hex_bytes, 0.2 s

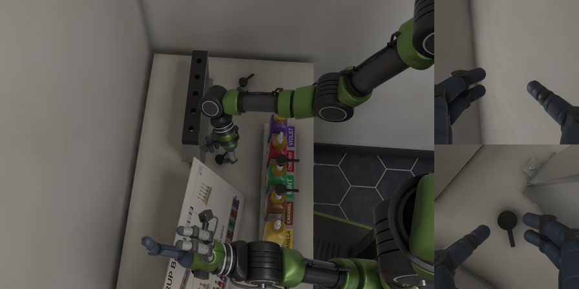R -12 1477 640, -14 99 -5, -64 -5 77, 40, tips 0 -29 145, 12 27 147, -12 28 147. L -96 813 197, -47 -88 1, -88 47 3, 50, tips 0 34 146, 12 -33 147, -12 -33 147. Base. Camera 1548, -1 91 41, 100 1 0

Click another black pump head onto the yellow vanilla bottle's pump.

7EB7FD8967FF7FE81BAED80080080080080080080080080080080080080080080099C800800800800800800800800800800800800
